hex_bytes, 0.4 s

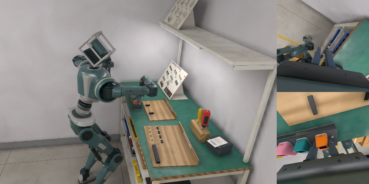R 38 931 1815, -29 96 -5, 18 0 -98, 34. L -258 816 2134, 0 100 0, 89 0 46, 16. Base. Camera 997, 2 42 91, 100 -5 0

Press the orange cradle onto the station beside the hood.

7FF806807800800800985800800800800800800DB5800800800
